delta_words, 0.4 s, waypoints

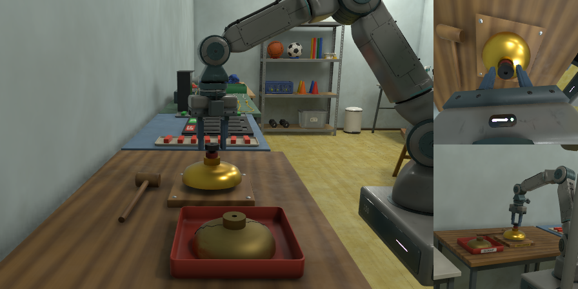R -10 214 898, -1 100 0, 97 1 25, 45. Camera 338, 0 23 97, 100 0 0

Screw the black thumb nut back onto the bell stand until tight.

R near 1 ccw 3 close 40
